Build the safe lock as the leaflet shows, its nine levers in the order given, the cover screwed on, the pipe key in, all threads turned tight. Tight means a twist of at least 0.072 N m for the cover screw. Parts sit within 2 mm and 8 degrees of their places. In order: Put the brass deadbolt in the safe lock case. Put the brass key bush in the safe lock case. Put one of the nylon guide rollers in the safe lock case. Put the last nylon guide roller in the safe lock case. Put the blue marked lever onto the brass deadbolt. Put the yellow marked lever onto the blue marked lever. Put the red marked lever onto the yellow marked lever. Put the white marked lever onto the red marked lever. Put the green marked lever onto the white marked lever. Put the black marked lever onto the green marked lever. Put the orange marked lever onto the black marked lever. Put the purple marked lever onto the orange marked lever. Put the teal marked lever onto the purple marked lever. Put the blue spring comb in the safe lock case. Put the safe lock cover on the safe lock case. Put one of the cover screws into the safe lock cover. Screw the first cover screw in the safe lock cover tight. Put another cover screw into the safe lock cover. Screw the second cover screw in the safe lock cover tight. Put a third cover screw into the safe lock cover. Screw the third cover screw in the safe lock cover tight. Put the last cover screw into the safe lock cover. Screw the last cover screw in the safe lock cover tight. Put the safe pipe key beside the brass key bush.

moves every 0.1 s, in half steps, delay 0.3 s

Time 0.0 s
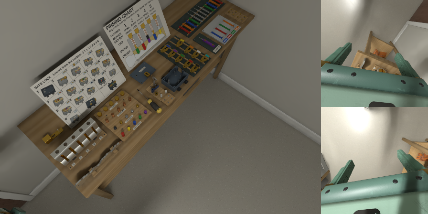C563 R490725168500600500409500542110e536673111 L388719241500600500410500543110e340682191

hold
L498498499
L496496498500494500500
L494494499501486503500e491480500
R499498497 L488490501503478504500e485466499
L479488500503470504500e476458494
L470490500502464501500e469456490
L462494500502456501500e467452489
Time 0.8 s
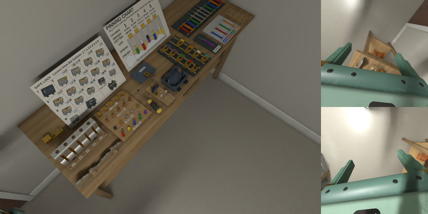C563 R490725168500600500409500542110e536673111 L388718241498600500407499537110e339680191

L452498501502452501500e463452484
L445500500501448498500e460454481
L445504500500450496500e461464479
L448506499500454496500e464468478
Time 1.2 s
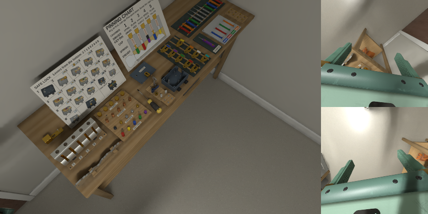C563 R490725168500600500409500542110e536673111 L381717241497600501400496509110e333671189

L454508498499460497500e471476482
L465506497499470497500e478484486
Re500498500 L479504498499482497500e487490491
L492502498501492498500
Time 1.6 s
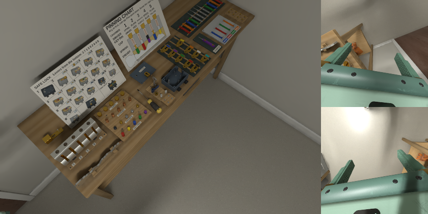C563 R490725168500600500409500542110e536673111 L369718241499600501404499473110e325663185

L498500499500498500500
hold
hold
hold
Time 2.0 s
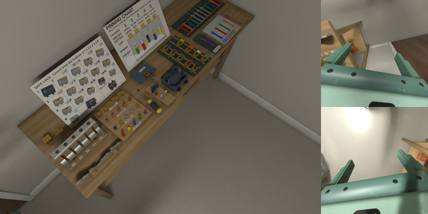C563 R490725168500600500409500542110e536673111 L366719241500600500408500462110e322660183

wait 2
B501500500
B502500501
B503499502
B505499502
B506499502
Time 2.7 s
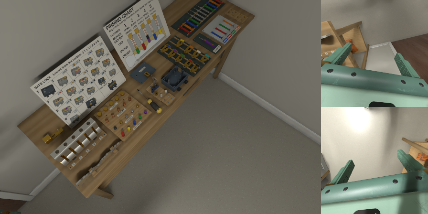C563 R490725168500600500409500542110e536672111 L366719241500600500407500462110e322660183

B507498503
B508498504
B510498504
B511498504
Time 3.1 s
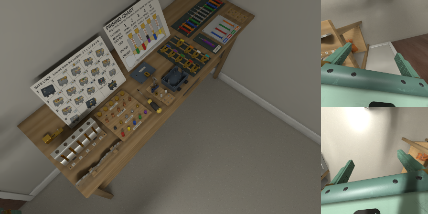C563 R490725170500600500409500542110e537672113 L366719242500600500408500462110e323660184

B512497505
B513497506
B514497506
B515497506
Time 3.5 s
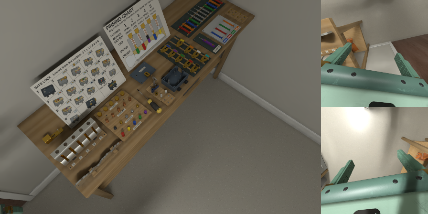C563 R492725174500600500409500541110e539672118 L366719245500600500408500461110e324660186

B516496507
B518496507
B519496508
B519496508
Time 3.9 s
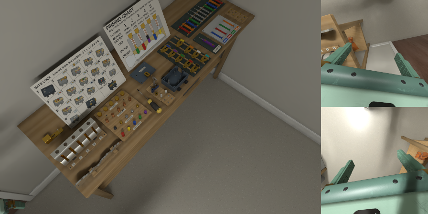C563 R494725180500600500408500539110e542672125 L367719249500600500409500459110e326660190

B520496509
B521496509
B522495509
B523495509
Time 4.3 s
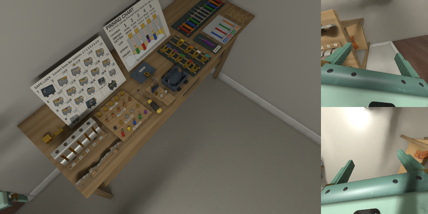C563 R496725188500600500407500537110e545672135 L368719255500600500410500457110e328660194

B524495510
B525495511
B525495511
B525495511
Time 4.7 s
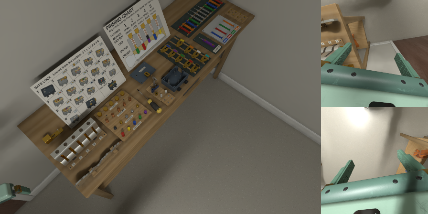C563 R499725198500600500406500534110e550672146 L369719261500600500411500454110e331660199

B526494511
B527494511
B527494511
B528494512
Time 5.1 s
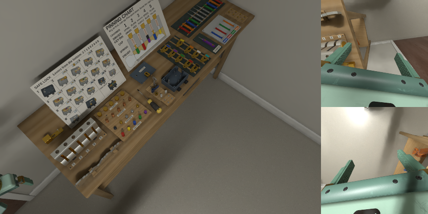C563 R502725210500600500405500531110e554672159 L370719268500600500412500452110e333660205

B529494512
B529494512
B529494512
B529494512
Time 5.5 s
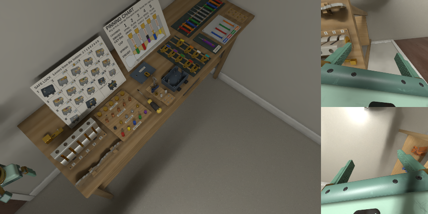C563 R504725222500600500404500528110e558672173 L371719276500600500414500449110e336660212

B529494512
B529494512
B529494512
B529494513
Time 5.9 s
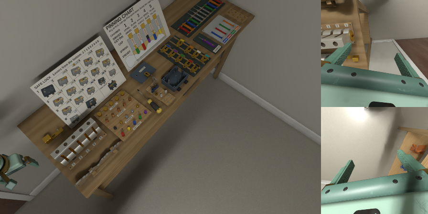C563 R507725236500600500403500525110e562672189 L371719285500600500416500446110e339660220

B530494513
B529494512
B529494512
B529494512
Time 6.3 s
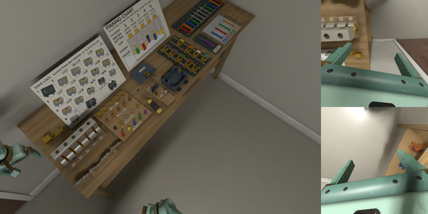C563 R508725249500600500402500521110e566672204 L371719293500600500418500443110e342660227

B529494512
B528494512
B528494512
B528494512
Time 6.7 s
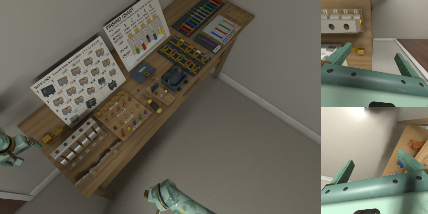C563 R510725263500600500402500517110e568672220 L371719302500600500420500440110e344660235

B527494511
B527495511
B526495511
B525495511
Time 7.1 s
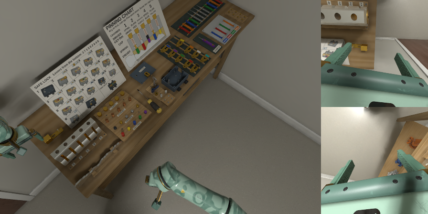C563 R510725276500600500401500514110e571672235 L370719310500600500422500437110e346660242

B525494510
B524495510
B523495510
B523495510
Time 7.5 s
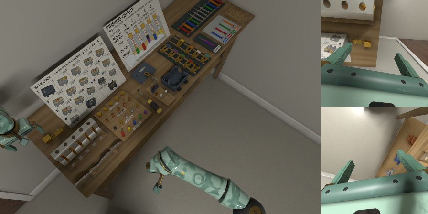C563 R511725288500600500401500511110e572672250 L369719318500600500425500434110e347660249

B521495509
B520496508
B520496508
B519496508
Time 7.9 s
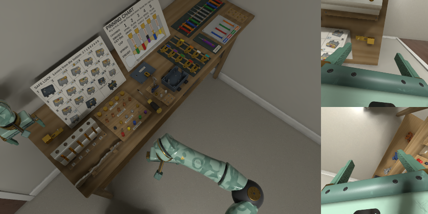C563 R511725299500600500400500508110e573672263 L369719325500600500427500432110e348660255

B518496508
B517497507
B516497507
B514497506
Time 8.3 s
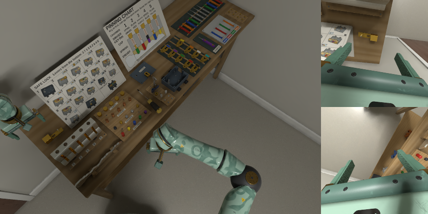C563 R510725309500600500400500505110e574672273 L368719331500600500428500430110e349660261

B513497506
B513497505
B512497505
B510498504
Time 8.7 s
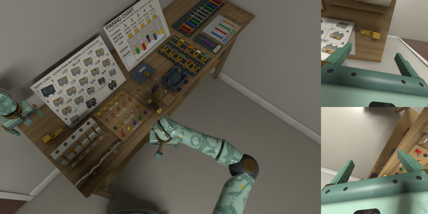C563 R510725315500600500400500503110e574672282 L367719335500600500430500429110e350660265

B508498503
B507498503
B507499503
B506499502
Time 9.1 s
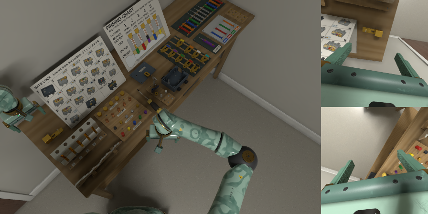C563 R510725322500600500400500502110e574672288 L366719339500600500431500428110e350660268

B504499502
hold
hold
hold
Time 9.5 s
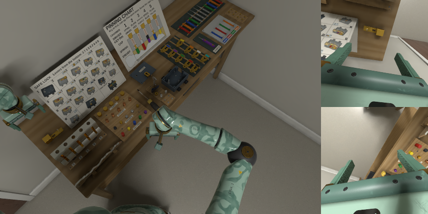C563 R509725325500600500400500501110e574672292 L366719341500600500431500427110e350660270

hold
R503500499 L499502497500500500460
R514498492500502500500 L496510486500500500460
R528498486 L495522477500500500460
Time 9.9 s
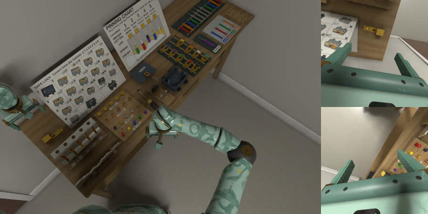C563 R509725325500600500400500501110e574672293 L366719341500600500431500427110e350660270

R543498480500504500500 L494542474500500500471
R555500475500506500500 L494564478
R566500470500508500500 L495584484
R576500464498508499500 L496596486500498500500
